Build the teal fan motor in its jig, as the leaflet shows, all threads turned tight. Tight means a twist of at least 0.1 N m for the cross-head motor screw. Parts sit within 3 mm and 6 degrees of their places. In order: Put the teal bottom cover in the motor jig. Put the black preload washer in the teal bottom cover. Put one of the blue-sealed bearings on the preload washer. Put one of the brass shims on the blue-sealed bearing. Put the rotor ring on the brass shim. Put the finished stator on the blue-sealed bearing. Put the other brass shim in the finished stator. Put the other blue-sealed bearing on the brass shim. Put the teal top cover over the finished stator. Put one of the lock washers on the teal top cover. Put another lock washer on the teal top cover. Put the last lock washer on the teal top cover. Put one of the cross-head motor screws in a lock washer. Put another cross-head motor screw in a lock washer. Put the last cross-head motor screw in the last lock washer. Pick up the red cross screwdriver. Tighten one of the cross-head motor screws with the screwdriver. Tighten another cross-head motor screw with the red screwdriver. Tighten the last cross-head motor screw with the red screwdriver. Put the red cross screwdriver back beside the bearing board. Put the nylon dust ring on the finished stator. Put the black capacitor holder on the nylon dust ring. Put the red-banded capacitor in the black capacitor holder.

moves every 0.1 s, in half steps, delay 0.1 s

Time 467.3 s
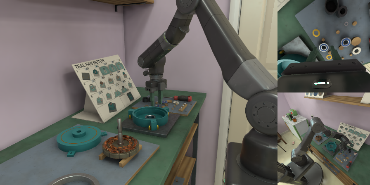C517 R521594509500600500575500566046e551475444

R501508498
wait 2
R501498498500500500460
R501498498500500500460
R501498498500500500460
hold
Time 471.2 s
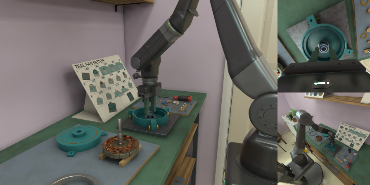C517 R511588468500600500566500576034e551462419

R502512499
R501512498
R501512498
hold
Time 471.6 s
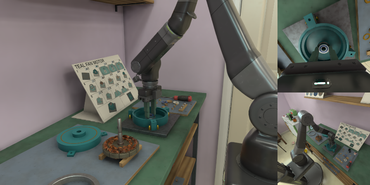C517 R512592468500600500566500576034e549463420

hold
hold
R502502499501500502510
R502502499501500502507
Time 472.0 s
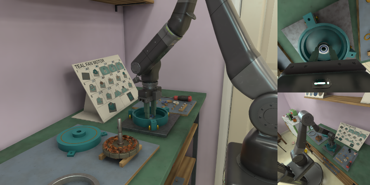C517 R512593468500600500566500576034e548463420

hold
hold
hold
hold
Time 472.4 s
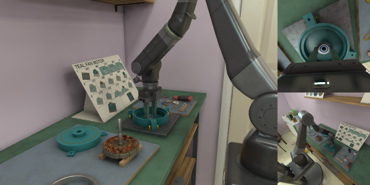C517 R512593468499600500566500576041e549463420

R501494498
R501484498
R502462499
R505442503500500500493
R517434520
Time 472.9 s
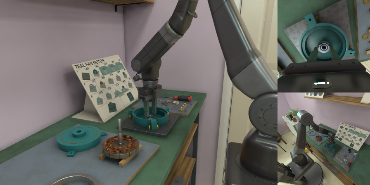C517 R512589468499600500566500576041e551462419

R529438541500504500500
R543462566500508500500
R556488585500508500500
R562512594499508498500
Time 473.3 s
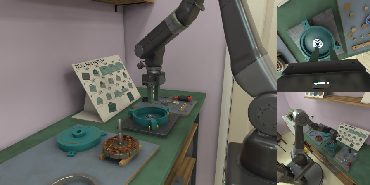C517 R516578475499600501567500574034e558458419

R562524592501508498500
R554538580502508499500
R544548562502508499500
R528552537
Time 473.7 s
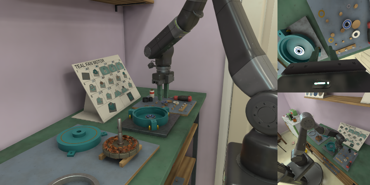C517 R529581494500600500571500570034e559463432

R514548517
R503532503
R501516498
R501506498
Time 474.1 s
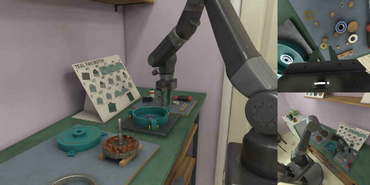C517 R534592502500600500573500568034e557469440

hold
hold
hold
R501510498
R501520498
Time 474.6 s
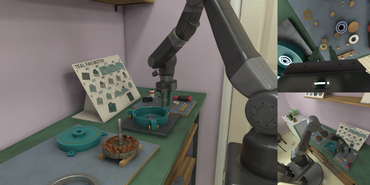C517 R534593502500600501573500568034e557469440

R501522498
R501516498
R501508498
hold
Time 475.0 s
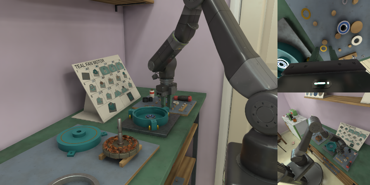C517 R534597502500600501573500568034e556471442

R499500498500500500466
hold
hold
hold
hold
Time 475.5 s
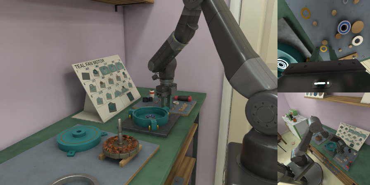C517 R534598502500600500573500568024e555471442

hold
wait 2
R501494498
R501484498
R500462494
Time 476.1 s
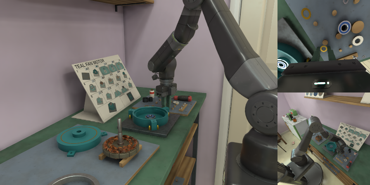C517 R534598502500600500573500568024e556471442

R496442489
R482430470500496500500
R468432449500492500500
R452444427500490500500
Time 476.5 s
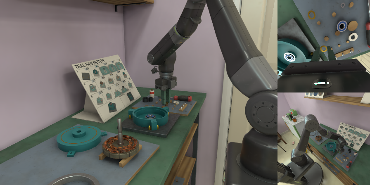C517 R532587499500600501573500569024e558466435

R446460412498488501500
R442474407498488501500
R443486411500488500500
R451500423500488500500
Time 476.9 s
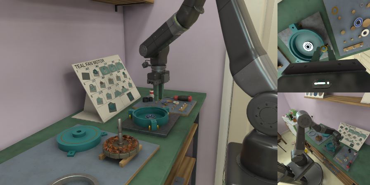C517 R522578485500600501567500574024e559459422

R462512438498490501500
R478524461
R489534478
R495538491
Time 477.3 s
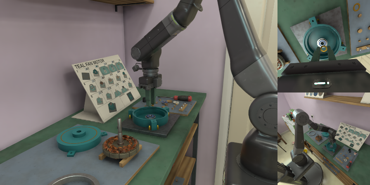C517 R513579470500600500562499579024e555459416

R499536496
R502526499
R502514499
hold
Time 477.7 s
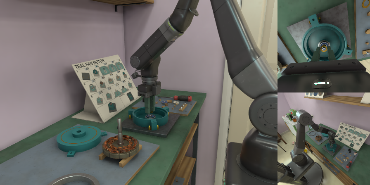C517 R511588468500600500562500579024e551461418

R501500498
hold
hold
R502508499
R502518499
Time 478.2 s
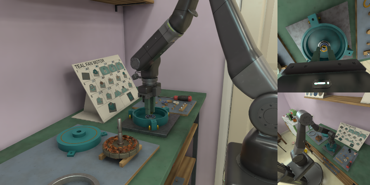C517 R511588468500600500562500579024e551462419

R502518499
R502510499
R502504499
hold
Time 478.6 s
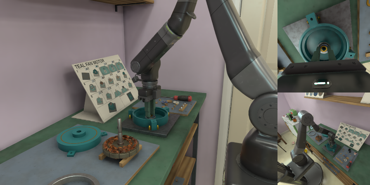C517 R512592468500600500562500579024e549463420

hold
R501500498502500501510
R501500498502500501507
R501500498500500500500
hold
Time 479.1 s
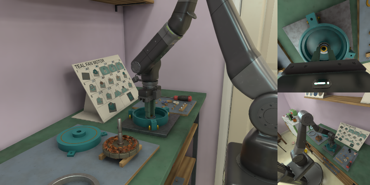C517 R512592468499600501562500579029e549463420

R502500499
hold
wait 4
R502498501
hold
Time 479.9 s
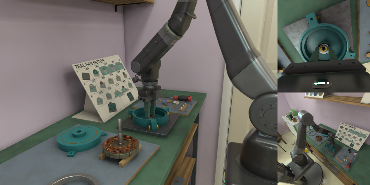C517 R512592468500600500562500579031e549463420

hold
hold
R501498498500500500494
hold
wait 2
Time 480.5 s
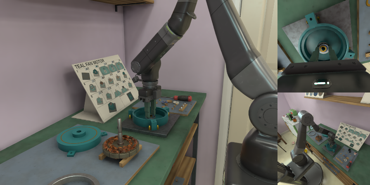C517 R512592468500600500562500579031e549463420

hold
hold
hold
R502498499500500500506
hold
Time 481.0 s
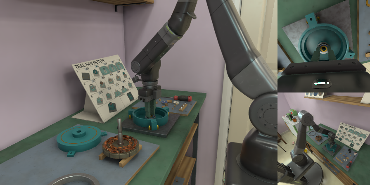C517 R512592468500600500562500579025e549463420

hold
hold
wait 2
R501492498
R501480498
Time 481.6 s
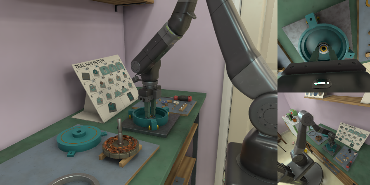C517 R512592468500600500562500579031e549463420

R501458496
R497438490500498500540
R487426471500496500540
R477426446500494500540
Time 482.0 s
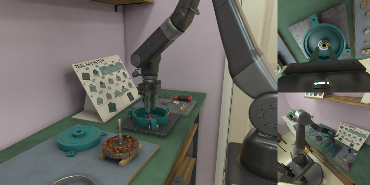C517 R511584468500600500561500579031e553460417

R466434423500490500540
R457446407500488500540
R454452399500488500540
R454454399500488500500
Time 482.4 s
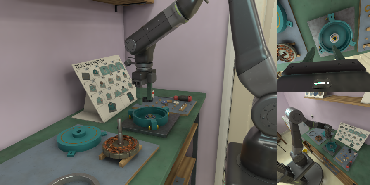C517 R506571455500600501557500582061e560454404

R452456400500486500500
R452458398498486501500
R451464396498486501500
R451470394498486501500
